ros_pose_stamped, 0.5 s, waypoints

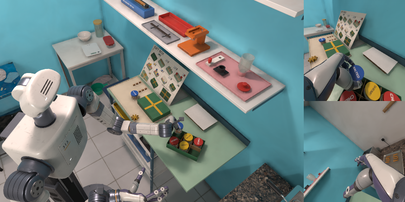R 501 -83 428, 50 86 3, 86 -50 8, 96, tips 15 -12 123, 21 106 124, 4 106 125, -13 107 122, -28 104 102. L 556 415 128, 53 29 -80, 47 -88 0, 34, tips 15 -13 125, 15 -80 125, 6 -45 62, -10 -43 56, -22 -42 51. Camera 562 -422 1248, -14 66 -74, 98 22 1
right_pose: {position: {x: 0.5013, y: -0.0827, z: 0.4279}, orientation: {x: -0.589, y: -0.371, z: -0.636, w: 0.333}}
right_gripper: {position: 0.0960}
right_thumb: {thumb_x: 0.0149, thumb_y: -0.0120, thumb_z: 0.1231}
right_index: {index_x: 0.0211, index_y: 0.1056, index_z: 0.1242}
right_middle: {middle_x: 0.0039, middle_y: 0.1063, middle_z: 0.1253}
right_ring: {ring_x: -0.0125, ring_y: 0.1067, ring_z: 0.1216}
right_little: {little_x: -0.0281, little_y: 0.1044, little_z: 0.1022}
left_pose: {position: {x: 0.5561, y: 0.4149, z: 0.1285}, orientation: {x: -0.920, y: -0.232, z: -0.307, w: 0.078}}
left_gripper: {position: 0.0344}
left_thumb: {thumb_x: 0.0148, thumb_y: -0.0132, thumb_z: 0.1246}
left_index: {index_x: 0.0148, index_y: -0.0800, index_z: 0.1251}
left_middle: {middle_x: 0.0062, middle_y: -0.0451, middle_z: 0.0624}
left_ring: {ring_x: -0.0101, ring_y: -0.0432, ring_z: 0.0556}
left_little: {little_x: -0.0220, little_y: -0.0419, little_z: 0.0505}

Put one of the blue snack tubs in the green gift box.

right_pose: {position: {x: 0.5004, y: -0.0822, z: 0.4285}, orientation: {x: -0.588, y: -0.372, z: -0.636, w: 0.333}}
left_pose: {position: {x: 0.5627, y: 0.4113, z: 0.1220}, orientation: {x: -0.920, y: -0.231, z: -0.309, w: 0.076}}
left_gripper: {position: 0.0189}
left_thumb: {thumb_x: 0.0152, thumb_y: -0.0266, thumb_z: 0.1226}
left_index: {index_x: 0.0161, index_y: -0.0680, index_z: 0.1240}
left_middle: {middle_x: 0.0062, middle_y: -0.0443, middle_z: 0.0630}
left_ring: {ring_x: -0.0103, ring_y: -0.0434, ring_z: 0.0555}
left_little: {little_x: -0.0213, little_y: -0.0410, little_z: 0.0512}
